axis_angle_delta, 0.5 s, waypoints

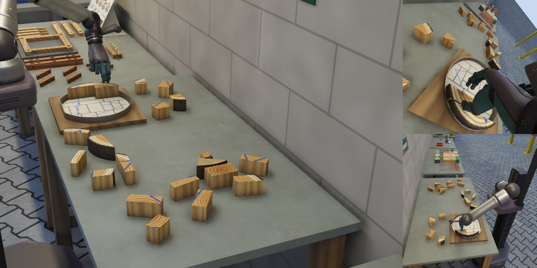R 483 185 107, 0 0 -100, -18 -98 0, 37, tips 15 21 125, 24 73 126, 6 72 125, -10 40 66, -21 39 60. Base. Camera -290 -1847 892, 47 77 -44, 86 -51 1

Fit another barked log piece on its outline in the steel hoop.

position: -0.1 -0.2 0.1; rotation: 0.84 -0.53 -0.14 0.2; gripper: 3.6; thumb: 0.0 0.0 0.0; middle: 0.0 0.0 0.0; ring: 0.0 0.0 -0.1; little: 0.0 0.0 0.0
base: -1.4 -8.6 1.5
